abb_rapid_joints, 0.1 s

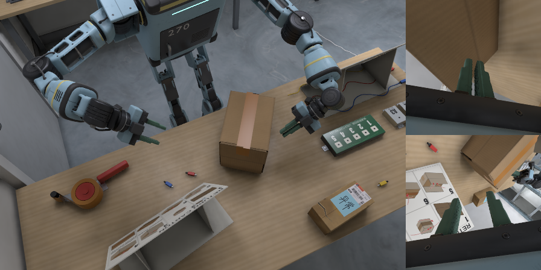R joints 84 77 -56 105 116 -63 2, 492 -326 1064, 30 65 -70, -42 75 52, 42. L joints 94 17 -84 33 135 -77 -53, 628 107 903, -13 -78 -61, 78 30 -55, 6. Torso joints 456. Base. Camera 1064 -429 1958, -47 22 -85, 49 87 -5
T_ROB_R: MoveAbsJ [83.8,76.8,-56.3,105.5,116.4,-63.4,2.5], vmax, fine, tool0;
T_ROB_R: g_MoveTo 42.0;
T_ROB_L: MoveAbsJ [93.9,17.4,-84.5,33.0,134.9,-77.4,-52.6], vmax, fine, tool0;
T_ROB_L: g_MoveTo 6.1;
Set_torso [455.7];
Set_base [0.0,0.0,0.0];

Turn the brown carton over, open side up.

T_ROB_R: MoveAbsJ [85.0,74.6,-60.7,113.0,109.2,-53.5,22.3], vmax, fine, tool0;
T_ROB_L: MoveAbsJ [94.0,17.7,-84.5,33.5,134.9,-77.2,-52.4], vmax, fine, tool0;
T_ROB_L: g_MoveTo 8.0;
Set_base [0.0,0.1,0.0];
